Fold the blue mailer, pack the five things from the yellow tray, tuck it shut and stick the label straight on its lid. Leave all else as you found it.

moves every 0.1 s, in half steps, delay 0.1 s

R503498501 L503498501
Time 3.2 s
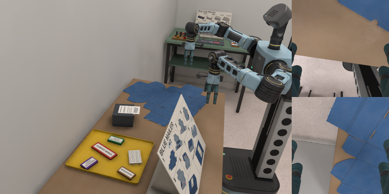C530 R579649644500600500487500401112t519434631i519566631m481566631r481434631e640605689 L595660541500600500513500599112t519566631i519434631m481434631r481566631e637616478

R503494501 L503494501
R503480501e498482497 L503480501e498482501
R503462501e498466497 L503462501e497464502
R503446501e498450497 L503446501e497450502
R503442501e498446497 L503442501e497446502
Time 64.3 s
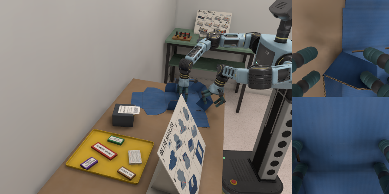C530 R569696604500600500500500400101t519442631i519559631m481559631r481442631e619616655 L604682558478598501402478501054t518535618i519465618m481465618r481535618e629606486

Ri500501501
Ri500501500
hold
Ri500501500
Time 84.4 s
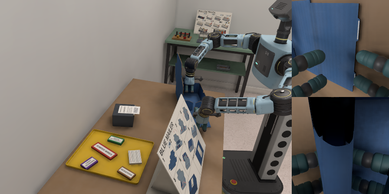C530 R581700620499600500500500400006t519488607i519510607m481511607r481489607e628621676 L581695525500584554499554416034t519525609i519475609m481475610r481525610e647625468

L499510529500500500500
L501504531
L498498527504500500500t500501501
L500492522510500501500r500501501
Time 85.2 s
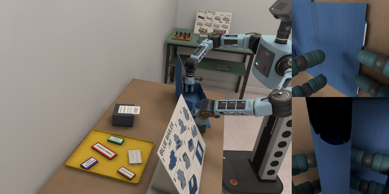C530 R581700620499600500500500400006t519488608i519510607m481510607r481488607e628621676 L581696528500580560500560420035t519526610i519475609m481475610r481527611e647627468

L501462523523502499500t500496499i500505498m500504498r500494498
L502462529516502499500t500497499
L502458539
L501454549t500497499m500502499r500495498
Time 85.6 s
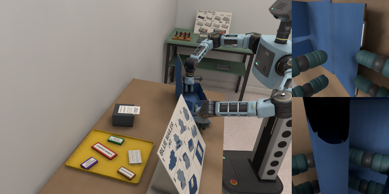C530 R581700621499600500500500400006t519487608i519510607m481510607r481488607e628621676 L581691529500572569500569428031t519525609i519478608m481477609r481525609e649627467

L502456558t500499500i500499500m500501500r500497500
L502462558t500501501i500498501m500499500r500499501
L501464528503502501500m500498501r500501502
L502468489500502500500t500503502i500498501r500502502
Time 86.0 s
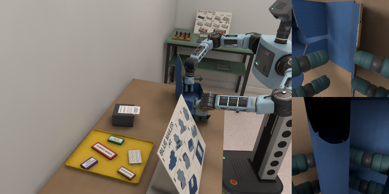C530 R581700621500600500500500400006t519487608i519510607m481510607r481488607e628621676 L581682536500571571500571429026t519521607i519479608m481479608r481521607e648625467

L500482452494500502500i500498501m500498501
L500504433487500501500t500502501i500497501m500497501r500503501
L499546439477500501500
L500578452471500499500
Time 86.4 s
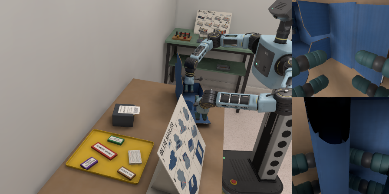C530 R581700621500600500500500400006t519488608i519510607m481510607r481488607e628621676 L581679532500573569499569427031t519524609i519477609m481477609r481523609e650623466

L500590474473500498500
L500582493480500499500
L499562517487500499500
L499542536491500501500
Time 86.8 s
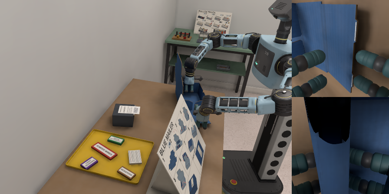C530 R581700621500600500500500400006t519488608i519510607m481510607r481488607e628621676 L581690526500581559500559420033t519525609i519476609m481475609r481525609e648625467

L499524550
L500508555501500502500
L500478552519500500500
L501448547538500500500
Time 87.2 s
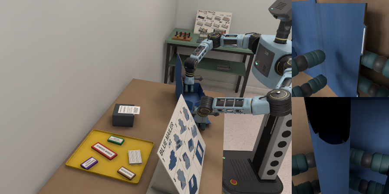C530 R581700621500600500500500400006t519488608i519510607m481510607r481488607e628621676 L581697532501583556499556417033t519525609i519475609m481475609r481525609e645627470

L500424540550500501500
L500414538555500500500
L498412542550500501500e512500492
L498412549542500499500
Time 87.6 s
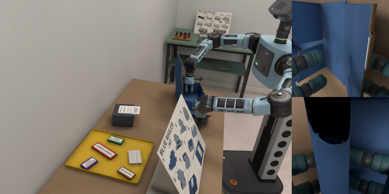C530 R581700621500600500500500400006t519488608i519510607m481510607r481488607e628621676 L581687540501569572499572431033t519525609i519475609m481475609r481525609e647628469

L497418559532500501500
L500424567524500501500
L499434577523500499500
L501442583526500500500
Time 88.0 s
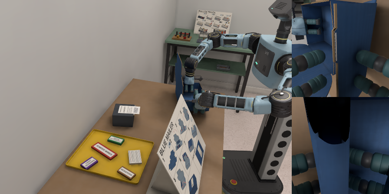C530 R581700621500600500500500400006t519488608i519510607m481510607r481488607e628621676 L581675547500555584499584445034t519525609i519475609m481475609r481525610e647628469

L501454590528500499500
L501466594526500500500
L502484599522500500500
L501496597516500499500
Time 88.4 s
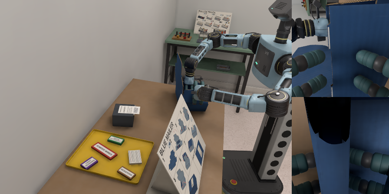C530 R581700621500600500500500400006t519488608i519510607m481510607r481488607e628621676 L581665560500543590500590457033t519525609i519475609m481475609r481525609e644630472

L500502571
hold
L500502514503500501500
Lr500500501
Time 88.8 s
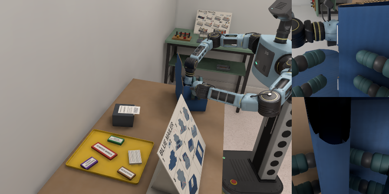C530 R581700621500600500500500400006t519488608i519510607m481510607r481488607e628621676 L581664575501535594500594465033t519525609i519475609m481475609r481525609e640633477

hold
hold
L499518484497500499500t500501501i500498501m500499501r500502502
L498534468493500500500
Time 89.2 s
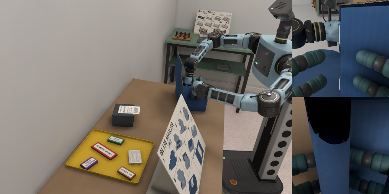C530 R581700621500600500500500400006t519488608i519510607m481510607r481488607e628621676 L581664575501535594500594465033t519525609i519475609m481475609r481524609e640633477

L499550453484500501500r500503502
L499558453477500501500t500501501r500503502
L501560464467500500500
L500558478457500499500r500503502
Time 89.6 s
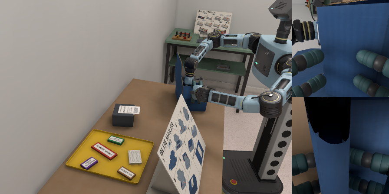C530 R581700621500600500500500400006t519488608i519510607m481510607r481488607e628621676 L581670569500541591499591459035t519526610i519474610m481474610r481525610e641633475

L500552493447500499500r500504502
L499544503441500500500r500503501
L499534506438500499500r500500499
L499528506436500501500r500499499
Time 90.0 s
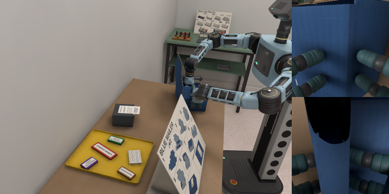C530 R581700621500600500500500400006t519488608i519510607m481510607r481488607e628621676 L581679567501562578499578438036t519526611i519474610m481474610r481527612e638628477

L499524506436500501500m500499501r500499499
L499522506436500501500
L499524506436500501500
L498528504433500500500
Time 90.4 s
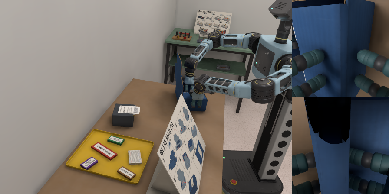C530 R581700621500600500500500400006t519488608i519510607m481510607r481488607e628621676 L581684567501585553499553415036t519526611i519474610m481474610r481526611e631619483

L497530502435500502500i500499501
L498532501436500501500
L497542499443498501500
L499550498453498501500t500496498
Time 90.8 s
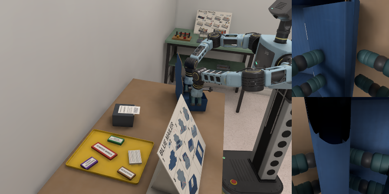C530 R581700621500600500500500400006t519488608i519510607m481510607r481488607e628621676 L581688567501598521499521402036t519526611i519474610m481474611r481526611e623613496

L500544496468500502500t500490498
L501532494t500490499
L500518493t500494500i500501500m500501500r500499500
L500512493t500498497i500510495m500510495r500491496
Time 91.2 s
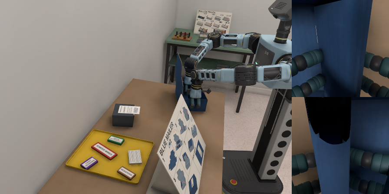C530 R581700621500600500500500400006t519488608i519510607m481510607r481488607e628621676 L581695566501600500499500400029t519519609i519474610m481474611r481526611e620613506

L500508493t500495493i500518489m500517490r500483490
L499506491t500491491i500521485m500521486r500479486
L499504491t500492494i500515491m500513492r500486491
L499502491t500488493i500512493m500510495r500488492
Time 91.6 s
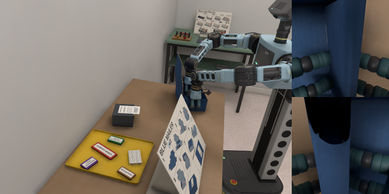C530 R581700621500600500500500400006t519488608i519510607m481510607r481488607e628621676 L581697565500600499499499400014t519515606i519485605m481486605r481515605e620614506

L501502490t500490494i500510495m500508496r500490494
L501502490i500510494
L500502493m500508495r500492495
Lt500495496i500510493r500493496
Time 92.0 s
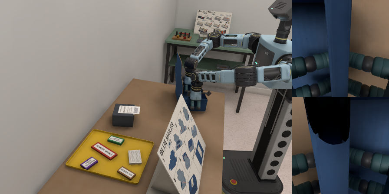C530 R581700621500600500500500400006t519488608i519510607m481510607r481488607e628621676 L581697564500600499499499400006t519510605i519487605m481488605r481511603e620614505

Lr500494496
Lt500496497i500509494m500507496r500495497
Lm500506496
Lt500497497r500496497
L498506497t500499499i500505497m500502499r500499499
L498518497t500501500i500502499m500500501r500501500
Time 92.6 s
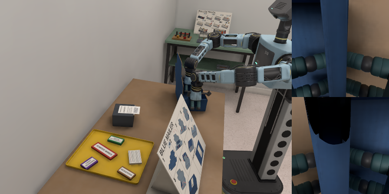C530 R581700621500600500500500400006t519488608i519510607m481510607r481488607e628621676 L581697563500600499499499400005t519509605i519488605m481488605r481510603e620614505

L499528498t500501501i500501500m500498501r500502501
L501538497i500500501m500497502r500502502e498512511
L501538497t500501501i500499501m500497502r500503502
L501530497t500498501i500503500m500503499r500499502
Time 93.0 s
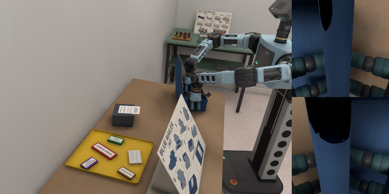C530 R581700621500600500500500400006t519488608i519510607m481510607r481488607e628621675 L581699563500600499499499400007t519511606i519487606m481486606r481512604e620615505

Lr500499501
Li500502500m500503499
Lt500497500i500502500
Lm500501500
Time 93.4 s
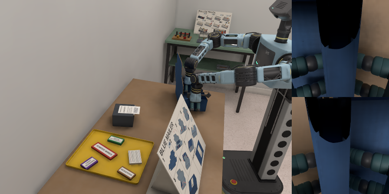C530 R581700621500600500500500400006t519488608i519510607m481510607r481488607e627621675 L581700564500600499499499400006t519510607i519488606m481488606r481512606e620615506

hold
Li500501500
R502518496r500502499 L501522497t500498500
R502506496t500501500i500499500m500499500r500501500 L501508497t500499500m500500499
R503494498t500499500i500501500m500501500r500499500 L500492496t500501500i500499500m500499500r500501500
R503492498t500497500i500503500m500503500r500497500 L500490496t500503500i500497500m500496500r500503500
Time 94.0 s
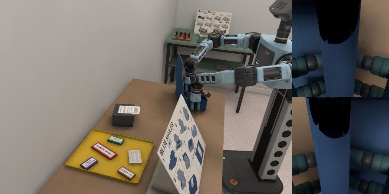C530 R581700621500600500500500400006t519487608i519510607m481510607r481488607e627621675 L581700563500600499499499400006t519510608i519488607m481488606r481512606e620614506

R503486498t500495500i500505500m500505500r500495500 L501484497t500505500i500495500m500495500r500506500
R503456498t500491501i500511501m500511501r500491501 L503454498t500512500i500490500m500491501r500508501
R504420500t500493501i500509501m500509501r500493501e501460509 L504418500t500509501i500491501m500493502r500506502
R503392501r500495501 L503390498i500495502r500504503
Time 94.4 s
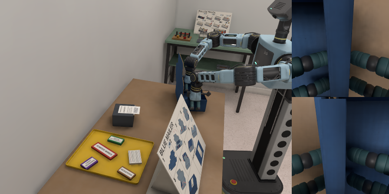C530 R581696620500600500500500400021t519480608i519517608m481518608r481482608e628620676 L580696563500600499499499400021t519519608i519481607m481482607r481518606e620613505

R504382500500496500500m500503501r500498501 L506380494500504500500
R513376494499482503500 L513376482497516502500m500499501r500502501
R520376487500464507500 L522376467493534504500
R532388479500444512500 L535390447489554509500r500501500
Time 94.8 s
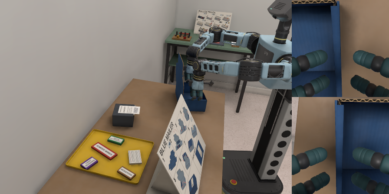C530 R581678620499600500505500400027t519478609i519521609m481522609r481478609e629612679 L581677562499600499495499400028t519522609i519478609m481479608r481521609e622604500

R539402475501430513500e514458515 L545406433486570511500
R544418472501422516500e514466515 L550424423484578512500
R545430471501418516500e515472516 L551432420484582512500
R545436471501416516500e515478516 L550436418483584514500
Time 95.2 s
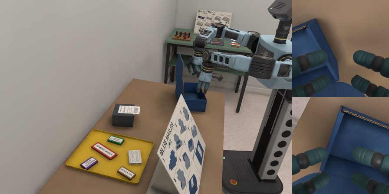C530 R587662616491600498541502409027t519478609i519521609m481522609r481478609e632605682 L588662551491599495460491409027t519522609i519478609m481478609r481522609e628596490

R545438471501416516500e515476512 L552436419483584514500
R544436472501416516500 L552438419483584514500
R545436471499418517500 L554438418483584514500
R544438472499418517500 L551438417483584514500
